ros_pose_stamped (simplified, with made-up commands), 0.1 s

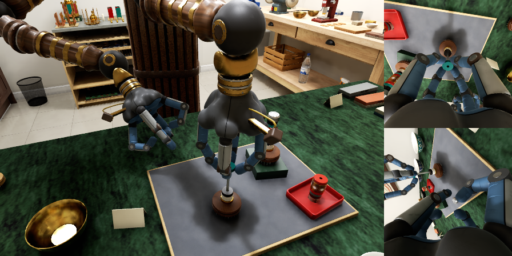R 721 106 123, 53 59 -62, -80 11 -58, 15, tips 0 0 178, 35 0 132, 0 34 132, -34 0 132. L 851 250 162, 0 0 -100, 96 -29 0, 24, tips 0 22 178, 22 0 179, 0 -22 179, -22 0 179. Base. Camera 1256 190 527, -83 -4 -55, -2 100 -3
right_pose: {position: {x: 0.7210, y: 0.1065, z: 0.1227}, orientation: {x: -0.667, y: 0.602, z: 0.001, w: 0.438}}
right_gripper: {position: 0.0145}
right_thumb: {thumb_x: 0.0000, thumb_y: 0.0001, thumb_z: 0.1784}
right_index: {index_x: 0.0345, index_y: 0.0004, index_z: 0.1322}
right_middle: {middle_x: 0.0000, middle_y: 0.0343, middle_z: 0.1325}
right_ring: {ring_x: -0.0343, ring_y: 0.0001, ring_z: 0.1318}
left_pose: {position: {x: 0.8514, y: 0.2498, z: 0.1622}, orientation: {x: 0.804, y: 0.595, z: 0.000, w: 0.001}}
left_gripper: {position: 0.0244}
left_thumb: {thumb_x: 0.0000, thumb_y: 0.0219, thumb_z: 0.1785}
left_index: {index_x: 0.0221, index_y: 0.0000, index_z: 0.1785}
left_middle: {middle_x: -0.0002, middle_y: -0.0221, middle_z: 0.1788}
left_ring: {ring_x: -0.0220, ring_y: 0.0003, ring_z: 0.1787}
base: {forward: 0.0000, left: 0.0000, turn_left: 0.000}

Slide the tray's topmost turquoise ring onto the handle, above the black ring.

right_pose: {position: {x: 0.7211, y: 0.1066, z: 0.1226}, orientation: {x: -0.667, y: 0.602, z: 0.001, w: 0.438}}
right_gripper: {position: 0.0143}
right_index: {index_x: 0.0346, index_y: 0.0004, index_z: 0.1321}
right_middle: {middle_x: 0.0000, middle_y: 0.0344, middle_z: 0.1324}
right_ring: {ring_x: -0.0344, ring_y: 0.0001, ring_z: 0.1317}
left_pose: {position: {x: 0.8509, y: 0.2498, z: 0.1563}, orientation: {x: 0.804, y: 0.595, z: 0.000, w: 0.001}}
left_gripper: {position: 0.0099}
left_thumb: {thumb_x: 0.0000, thumb_y: 0.0174, thumb_z: 0.1764}
left_index: {index_x: 0.0151, index_y: 0.0000, index_z: 0.1755}
left_middle: {middle_x: -0.0003, middle_y: -0.0154, middle_z: 0.1754}
left_ring: {ring_x: -0.0149, ring_y: 0.0003, ring_z: 0.1754}
